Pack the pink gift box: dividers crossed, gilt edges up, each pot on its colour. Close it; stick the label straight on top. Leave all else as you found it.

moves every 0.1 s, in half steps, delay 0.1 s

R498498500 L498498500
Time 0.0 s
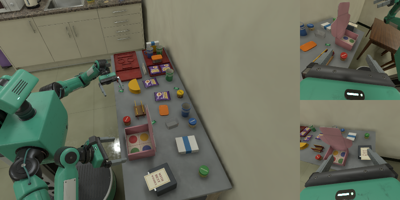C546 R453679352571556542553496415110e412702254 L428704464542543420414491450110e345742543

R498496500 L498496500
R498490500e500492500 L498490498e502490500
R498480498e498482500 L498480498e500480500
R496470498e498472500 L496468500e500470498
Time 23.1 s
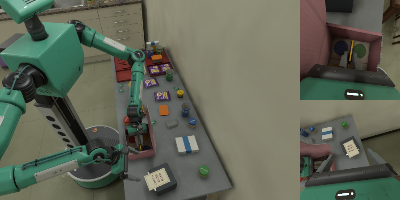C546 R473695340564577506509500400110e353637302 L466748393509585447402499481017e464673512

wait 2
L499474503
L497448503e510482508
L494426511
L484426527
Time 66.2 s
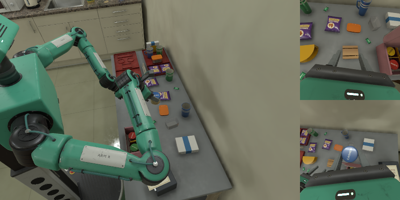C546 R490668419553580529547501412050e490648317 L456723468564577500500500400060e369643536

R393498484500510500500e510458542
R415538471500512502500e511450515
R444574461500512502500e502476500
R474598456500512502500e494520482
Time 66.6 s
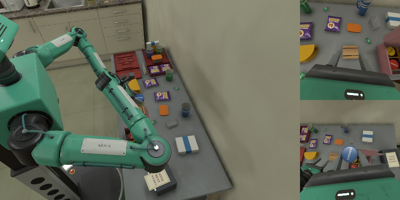C546 R472672415556579524540500408050e491640325 L456723468564576500500500400060e369643536

R494604457500512502500
R504606458500510502500
R506606458500510500500
R504606460500510500500
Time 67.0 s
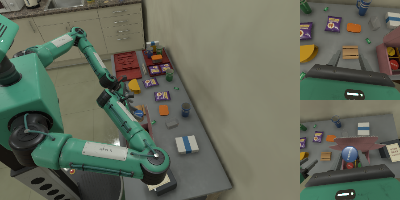C546 R471693407557580520533500405050e490647319 L456723468564577500500500400060e369643536

R504604460500512500500
R506604458500512500500
R506600460500510500500
R505588464500508500500
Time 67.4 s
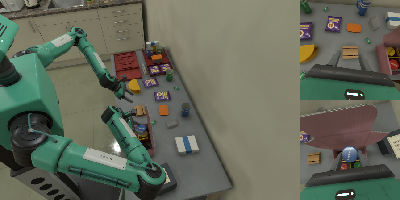C546 R472716398558580515524500403050e486659311 L456723468564577500500500400060e369643536

R502566474500506500500
R499536485
hold
hold
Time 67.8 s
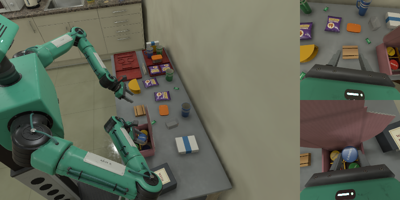C546 R473728394559580513521500402050e482665306 L456723468564577500500500400060e369643536

hold
hold
R499498498
R501498496 L499498496
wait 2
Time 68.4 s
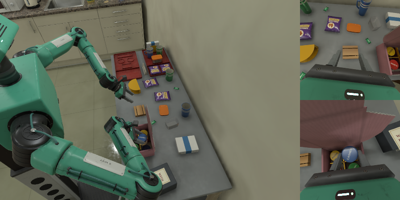C546 R473727394558580513521500402050e482665306 L456723467564577500500500400060e369643536

hold
R510518502499502498500
R517540506499504498500
R515556506
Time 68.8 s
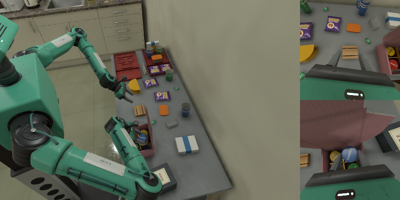C546 R474729394559580512521500402050e482665306 L456723467564576500500500400060e369643536

R508562502e493520511
R502564499
R499560498
R498548500
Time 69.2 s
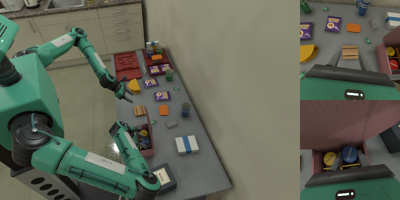C546 R477742395560580511519499402050e480670308 L456723467564577500500500400060e369643536

R498530500
R498512500
hold
hold
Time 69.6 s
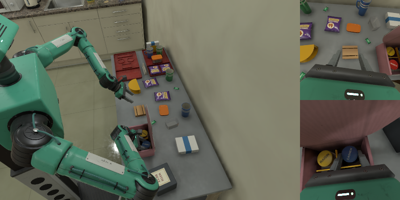C546 R477749395560579511519499402051e479673309 L456723467564576500500500400060e369643536

R496502499 L514484483500508502500
R496500499500500502510 L531466464501518504500e546460489
R499500498500500502505 L546450447502524507500
L552446439502528509500
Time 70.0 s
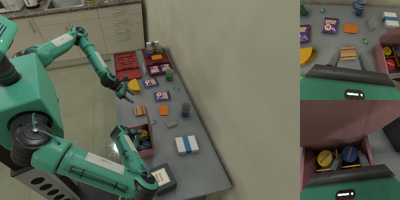C546 R476749395560579511519499402058e479673309 L459720464563577496493500400060e373639535

L552442432501530511500
R498492500 L548442430502532509500
R498466500 L543444426502534509500
R499434498 L540450423502534509500
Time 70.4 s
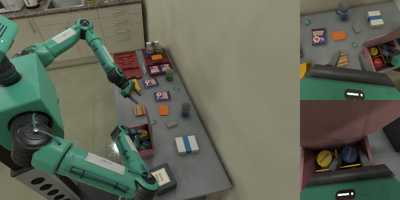C546 R477748395559580511519499402055e479673309 L469709451556581485473502404060e388625528

R500412492500498500500 L536458420502532509500
R500404482500494500504 L534464420502530509500
R509426449500482502500 L527472432500526508500
R516452417497470503500 L519478449501520506500e537472460
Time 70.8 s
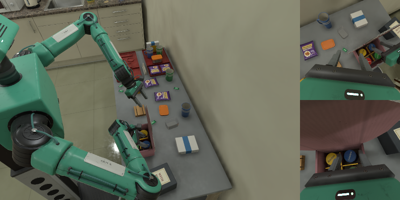C546 R477732393559580512521500402059e481665304 L477701435546585475451501413060e402613517

R522462402497464505500 L507488471500512502500e520484476
R525456407497462505500 L501494488500504500500e509496490
R530444419497462505500
R535432432495462505500
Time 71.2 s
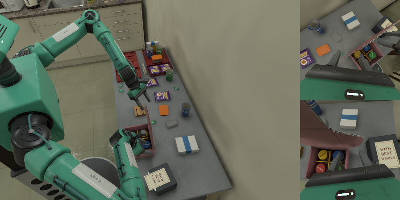C546 R482723375552582524544499410059e475649277 L480698428541587471443500418060e407608511

R536426453495462505500
R532428479497462505500
R519436525497462505500
R507444564497464503500e535476533
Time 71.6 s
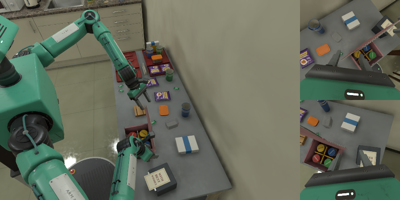C546 R489709365540585534566499425059e461634257 L480698428541587471443500418060e407609512

R497462580497470503500e553482552
R493472570497476503500e549484553
R492486539500486502500 L496498501
hold
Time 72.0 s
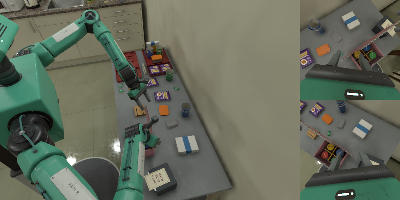C546 R490700378529587541581500442059e469630265 L480699428541587471443500418060e407608512

hold
R496496499
hold
hold
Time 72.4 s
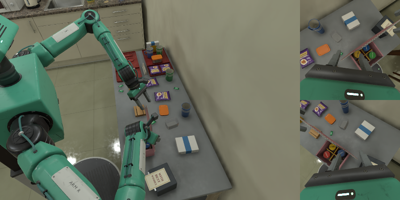C546 R489700379528586542583500444059e470630266 L480698428541587471443500418060e407608511

R497500503 L497500503
R497500503 L497500505
R497498503
hold
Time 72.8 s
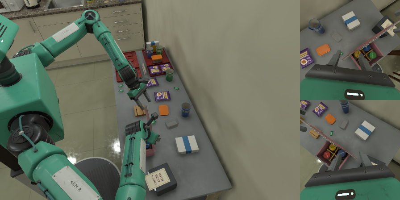C546 R489700380528586542583500444059e470630267 L480699428541587471443500418060e407609512

L496498501
hold
R496506501 L496506501
R496532501 L493532504
R493558502499498498497 L490558506500502498497
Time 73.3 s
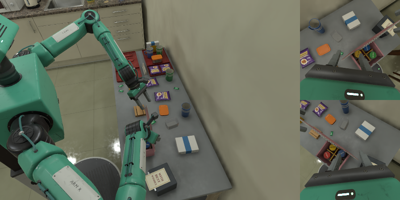C546 R489700380528586542583500444059e470630267 L480699429541587471443500418060e407609512

R493564502 L493566504
R491554502500502500487 L491556502502498499487
R486532499500510500500 L484532498502490500500
R482512498500516500481 L481510495500484500481
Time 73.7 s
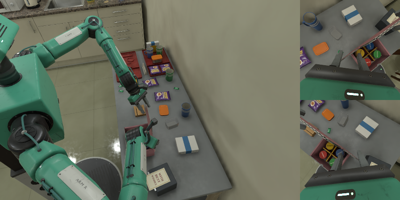C546 R489712381529586541583499444043e472635270 L479711429542586472443501418043e408618512

R480500499500520500500 L481500495499478498500
R481502502500524500495 L484502496500476498495
R487502503500524500500 L488504497500476500500
R489504503500524500497 L490506498500476500497
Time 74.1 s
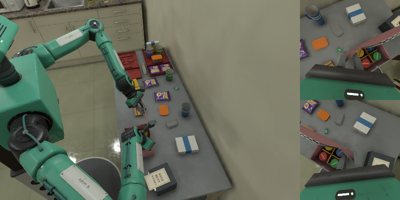C546 R485714380534586537574500433022e473638271 L475713428545586478455501411022e408622513

R487506503500524500500 L489508495500476500500
R487508503500524500497 L488510497500476500496
R489508503500524500500 L491510496500476500500
R488508505500524500497 L491512496500474500500
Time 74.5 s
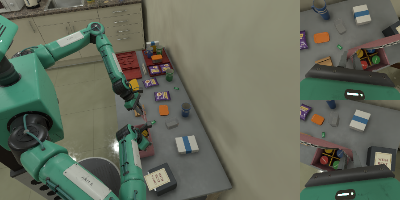C546 R483715380540586531562500422018e475641275 L473714427548586485470500405019e409626512

R488508505500524500500 L491512496500474500497
R490508506500524500500 L491510494500476500496
R488508507500524500497 L491512494502476500500
R487508509500524500500 L492512492502476499500
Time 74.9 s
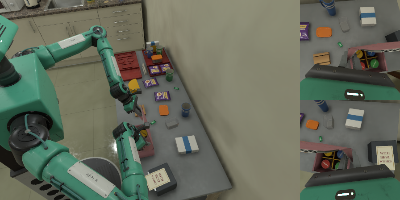C546 R481717381544586524548500412016e478645281 L472715426550586493487500401016e411631510

R487508509500524500500e517516539 L492510492500476500500
R487506509500524500500 L492508490500476500497
R487506511500524498500 L490508489500476500500
R487508511500524500500 L491510487500476500500
